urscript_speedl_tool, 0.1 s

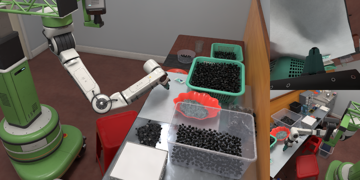R 173 827 1263, 43 80 43, -69 -2 72, 2. Camera 1606, -1 56 83, 100 2 0

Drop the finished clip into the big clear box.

speedl(in_tool([-0.068, -0.087, -0.182, 0.07, 0.06, 0.11]), a=5)
rq_move(246)
